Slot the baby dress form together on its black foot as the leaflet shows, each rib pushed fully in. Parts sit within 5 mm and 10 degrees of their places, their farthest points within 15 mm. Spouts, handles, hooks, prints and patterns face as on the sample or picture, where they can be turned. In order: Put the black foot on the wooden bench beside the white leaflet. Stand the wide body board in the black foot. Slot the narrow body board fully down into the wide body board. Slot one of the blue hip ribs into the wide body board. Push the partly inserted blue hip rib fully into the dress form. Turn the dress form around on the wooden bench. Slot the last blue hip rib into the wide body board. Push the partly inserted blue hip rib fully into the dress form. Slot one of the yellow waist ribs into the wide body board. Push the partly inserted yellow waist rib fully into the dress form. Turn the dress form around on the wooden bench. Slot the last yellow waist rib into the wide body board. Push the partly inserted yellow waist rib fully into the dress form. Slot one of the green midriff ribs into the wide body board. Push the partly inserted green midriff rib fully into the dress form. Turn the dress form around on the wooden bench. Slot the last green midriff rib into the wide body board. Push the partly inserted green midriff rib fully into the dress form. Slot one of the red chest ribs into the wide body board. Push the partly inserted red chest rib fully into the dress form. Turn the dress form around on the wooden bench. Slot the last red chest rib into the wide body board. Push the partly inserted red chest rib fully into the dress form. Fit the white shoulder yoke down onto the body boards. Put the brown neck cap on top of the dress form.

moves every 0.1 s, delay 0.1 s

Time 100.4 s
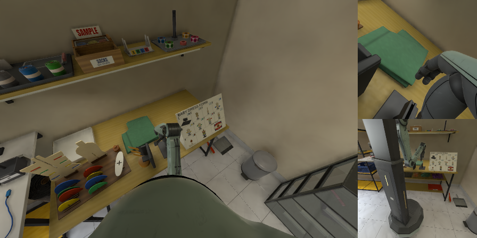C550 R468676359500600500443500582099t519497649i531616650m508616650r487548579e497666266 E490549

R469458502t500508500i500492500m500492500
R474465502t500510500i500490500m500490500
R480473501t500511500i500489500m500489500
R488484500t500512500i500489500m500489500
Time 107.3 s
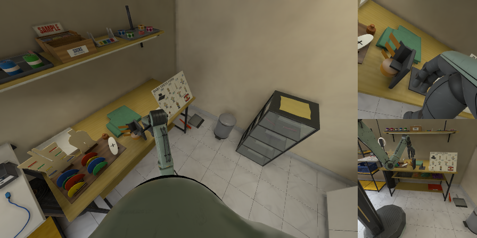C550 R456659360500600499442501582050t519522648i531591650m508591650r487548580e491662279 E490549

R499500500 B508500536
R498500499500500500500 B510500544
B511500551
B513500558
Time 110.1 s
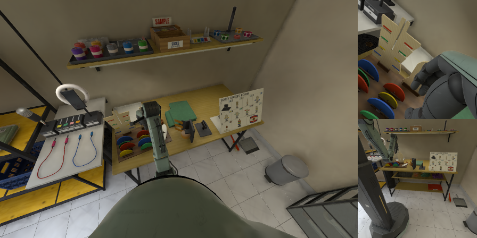C550 R441652371493600496446499584030t519532649i531581650m508581650r487548580e484655291 E490549

R464482527499504506500t501511497i499495499m500494498r500500498
R464482527499504506500t500499500i500498500m500498500r499500500
R462482527499504506500t500502501m500496501r500500501
R461483527499504506500t499499502i500498501m500498501r500500501
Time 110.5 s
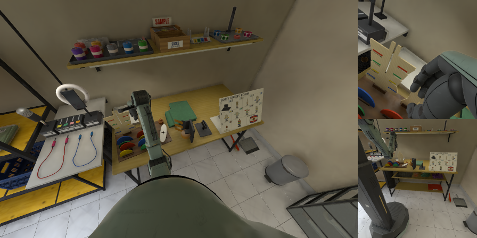C550 R425645383484599494451498587023t520535648i531578650m508577650r486548580e476646302 E490549

R461486526498504506500t500505499i499498500m500497499
R461488525498504506500t502518495i499491498m500491497r500500497
R460493523499504506500t500501500i500499500m501500500r500500499
R462500519499504506500m500502501r500500501
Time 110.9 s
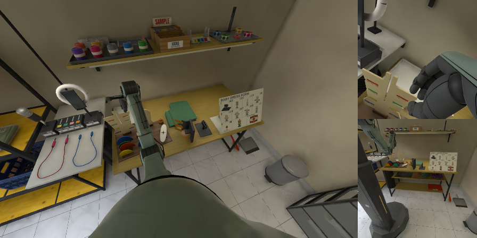C550 R407640394476597491457498590006t521546646i530572649m508571648r487548578e467636310 E490549

R470508512499503504500
R480512505500502503500t500496501r500500501
R490509501t500498500
hold
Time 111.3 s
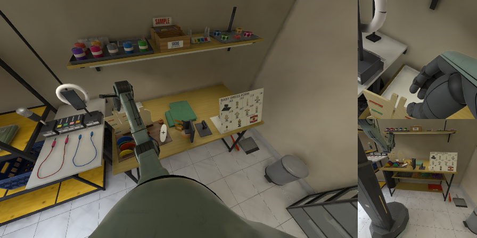C550 R397643397472595490459497591018t520538649i530575650m508575650r486548580e464634311 E490549

hold
R500501500500500500500
R500501500
R500502500
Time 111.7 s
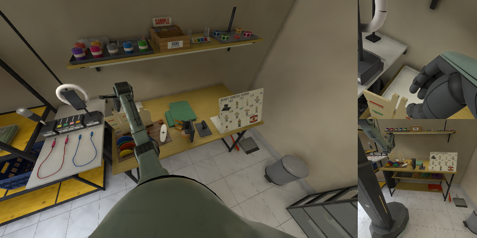C550 R397643397472595490459497591019t519537649i530575650m508575650r486548580e464634311 E490549

R499510500
R498521499
R497527498
R496527499
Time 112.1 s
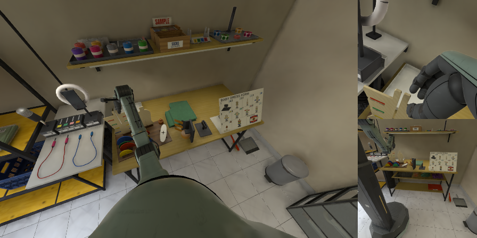C550 R396651397472595490459497591019t519537649i530575650m508575650r486548580e465637308 E490549

R496524499
R498519499
R499511499
hold
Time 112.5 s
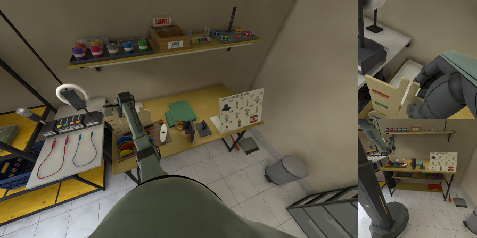C550 R395659396472595490459497591019t519537649i530575650m508575650r486548580e465639306 E490549

R500500500
Rt500501500i500499500m500499500
Rt500505500i500495500m500495500
hold
Rt500504500i500495500m500495500
Rt500504500i500495500m500495500
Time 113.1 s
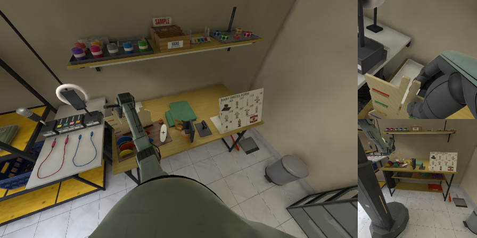C550 R395660397471595490459497591009t520542649i530570650m508570650r486548580e465639306 E490549

Rt500504500i500495500m500495500
Rt500504500i500495500m500495500
Rt500504500i500494500m500495500
Rt500506498i499497499m500497498r500500499
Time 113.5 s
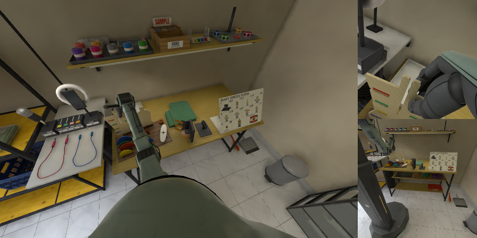C550 R395659397471595491459497591002t520544649i531566650m508565650r486548580e465639306 E490549

Rt502519493i498492496m499493495r500500497
Rt504531486i497488493m499488492r500500496
Rt504532485i497485493m499486492
R500498500i497484493m499485492r500500496
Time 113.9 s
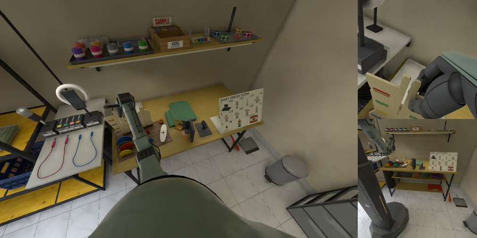C550 R395660396472595490459497591000t520547648i530565649m508565649r487548577e465639306 E490549

R500493500t504530486
R500487500r500500497
R500482500r500501497
R500478500
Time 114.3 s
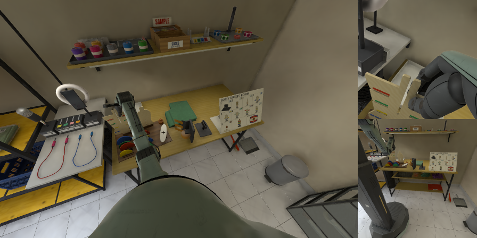C550 R395656397472595491459497591000t520547648i531565649m509565649r487548573e465638307 E490549

R500477500499500500500r500501497
R501480500
R501488500r500501497
hold
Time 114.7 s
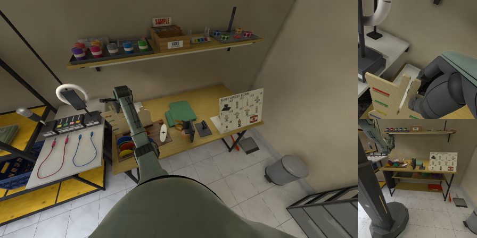C550 R395647397471595490459497591000t520547648i531565649m509565649r486550570e464635310 E490549

hold
Rr500502499
R500498500
R499488503501501502500
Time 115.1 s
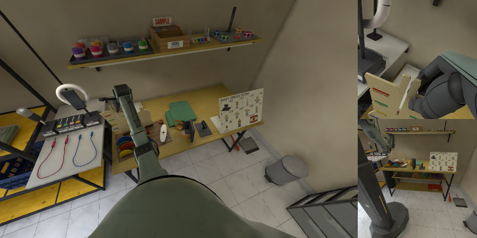C550 R395647397472595490459498591000t520547648i531565649m509565649r486551567e463635310 E490549

R498476507502503505500
R504466514503505507500
R512461519504508508500
R523460522504511509500
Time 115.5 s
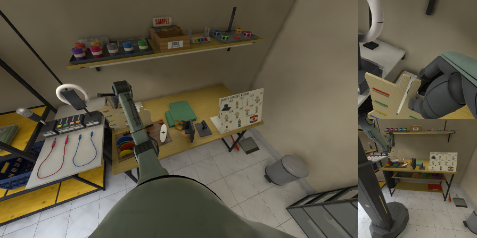C550 R396636401464593495465491593000t520547648i531565649m509565649r486552567e464632313 E490549

R532464522504512508500
R538468520503513507500
R541472518503514506500
R544476516502515505500
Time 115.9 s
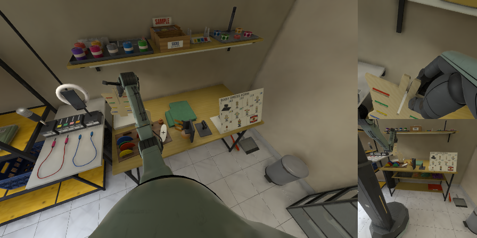C550 R409620411454588508485483597000t520547648i531565649m509565649r486552567e470631316 E490549

R547479514501515505500
R549482511501515504500
R550485508500515504500
R551487505499515504500
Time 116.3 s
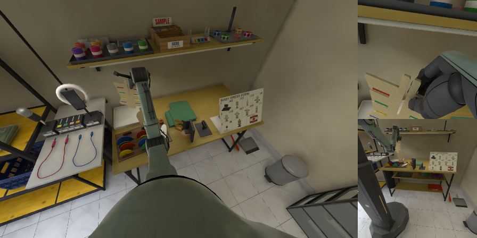C550 R430611417451584521509481598000t520547648i531565649m509565649r486552567e478632318 E490549

R552489504498516503500
R552492501497516502500
R552494500497516502500
R552496499497516502500
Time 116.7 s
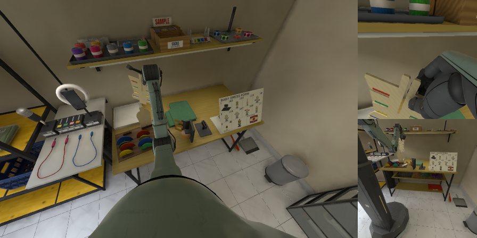C550 R453607419453583530533485593000t520547648i531565649m509565649r486552567e485633319 E490549

R553497497497516501500
R552498496497515500500
R552500495497515500500
R552502494497515499500
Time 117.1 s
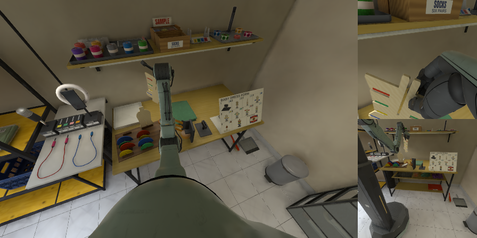C550 R477606418459583537554490583000t520547648i531565649m509565649r486552567e493633319 E490549

R552503493497515499500t505530486m497484492
R551504493497515499500
R551506492497515498500
R550508491497514497500
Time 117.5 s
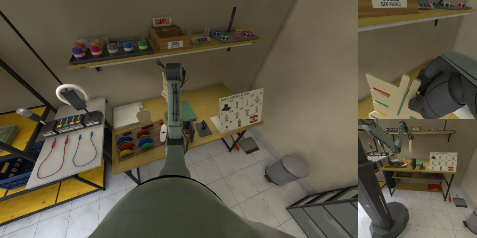C550 R500607415468585542572492569000t520547648i531565650m505564649r486552567e500634319 E490549

R550510491496514497500m502486493
R549512490496514497500
R548514489496513497500
R547517489495513497500
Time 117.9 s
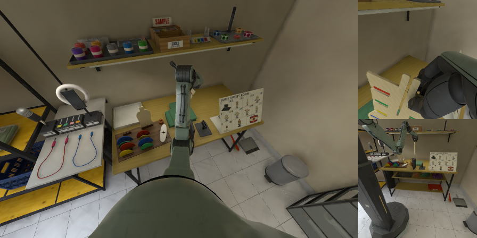C550 R523612411481588543584492553000t521547648i532565650m508564650r486552567e507636317 E490549

R546520488495513497500
R544524487494512497500
R541527487494512498500
R537530488494511498500t502530486m498485492
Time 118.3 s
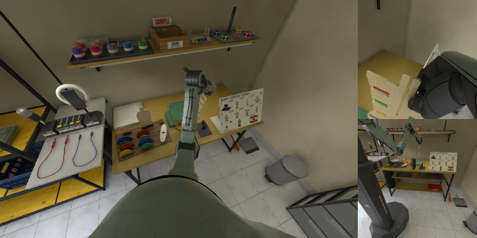C550 R543622406492592538593493537000t521547648i532565650m509564650r486552567e512639313 E490549

R531533489494509498500
R522530492496507499500
R513524495498505499500
R506513497
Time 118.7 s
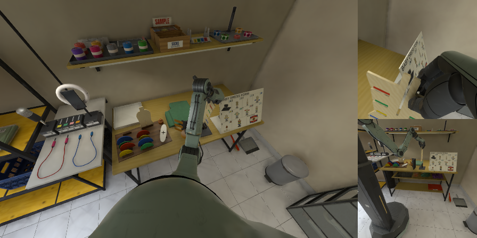C550 R555636401497595532596494526000t521547648i532565650m507564650r486552567e514643309 E490549

hold
hold
hold
hold
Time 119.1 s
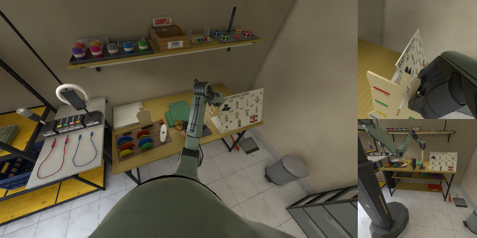C550 R557638401498595532597493525000t521547648i532565650m507564650r486552567e514643308 E490549

hold
hold
hold
R501500497501499500500
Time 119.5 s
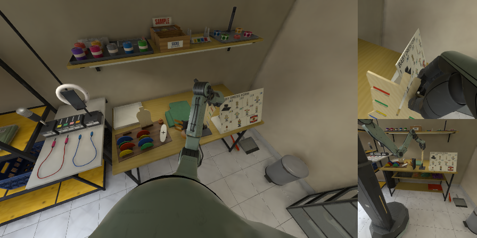C550 R556638401498595532597493525000t521547648i532565650m507564650r486552567e514643308 E490549

R502500495503498500500
R502501494504498500500
R502501494504498500500
R502502494504498500500
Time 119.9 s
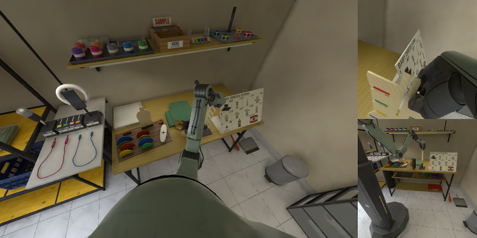C550 R557638399498593535596492527000t521547648i532565650m507564650r486552567e515646304 E490549

R502502494504498500500
R502504494503499500500
R502506495
R500505499499500499500
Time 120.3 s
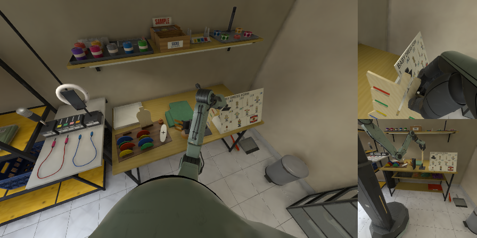C550 R558640397497592540595491528000t521547648i532565650m507564650r486552567e515650300 E490549

R499503504497500499500t501530486i495483492
R497502508496500499500
R497504510495500499500
R497506511495500499500
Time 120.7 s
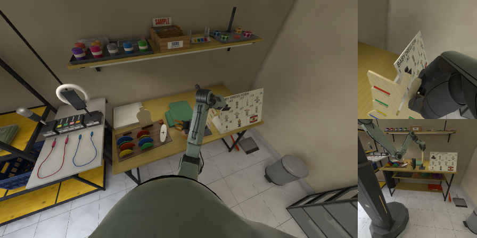C549 R558640399498593536595490529000t520547648i529565650m507564650r486552567e515647303 E490549

R497508511496500499500
R498508507
hold
hold
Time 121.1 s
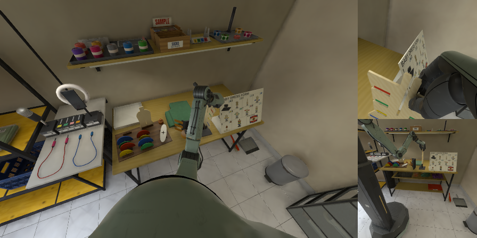C549 R557642402500595532595490529000t520547648i529565650m507564650r486552567e514646306 E490549

hold
R499506500
R499509500
R500513501
R500515501
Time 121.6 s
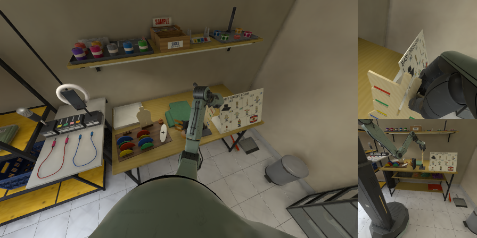C549 R557643402500595532595490529000t520547648i529565650m507564650r486552567e514646305 E490549

R500516501500499500500t501529487i498483493
R500515501
R500512501
hold
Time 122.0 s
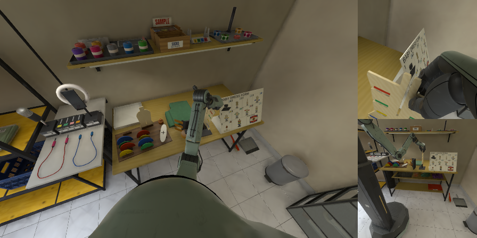C549 R557647402500594533595490530000t520547648i531565650m507564650r486552567e513648303 E490549

hold
hold
R500500501500500500500
hold
hold
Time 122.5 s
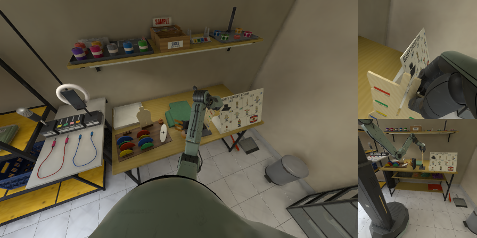C550 R557647402500594533595490530000t520547648i531565650m507564650r486552567e513648302 E490549

hold
hold
R500500500
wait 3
Rt500524490i497486494m500488493
Rt500509497i499495498m500495498
Rt500499500i500501500m499500500
Rm499501500
Ri500501500
Rt500500499i500501500m500501500
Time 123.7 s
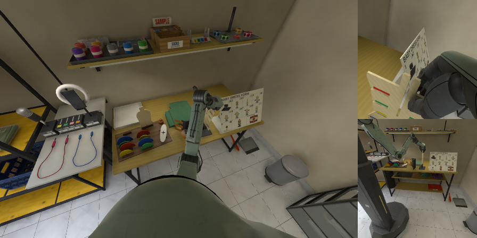C550 R557647402500594533595490530002t520545648i531567650m507566650r486552567e513648302 E490549

Rt500498500i500502500m500503500
Rt500494500i500507500m500508500r500499503
Rt499489501i500510500m501511500r500499506
Rt499492500r500499506
Rr500499506
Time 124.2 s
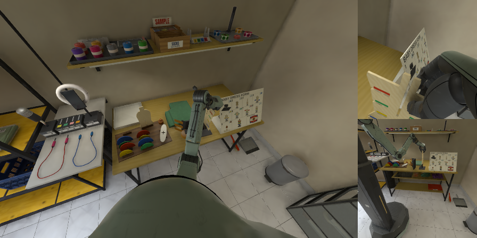C550 R557647402500594533595490530019t520537649i531575650m507575650r487551571e513648302 E490549

Rt500499500m501501500r500498505
R500499500r500498505
R499491498
R499481496r500499502
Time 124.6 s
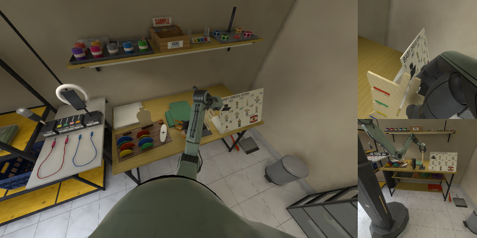C550 R557647402500595533595490530024t519534648i531578650m508578650r487549578e514648303 E490549

R498468495500499500500
R496460494499498500500r500500501
R487457495499494500500
R476460496499490501500
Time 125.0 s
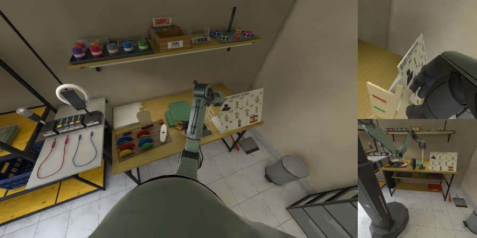C550 R555632399499595533594490532024t519535649i531578650m508578650r487548579e515642309 E490549

R466472499499486501500
R460485503498482501500t500501500i499498500m500498500
R457494506498481502500t500502500m500499500
R456497508499482502500t501507499i499496499m500497499r500500498
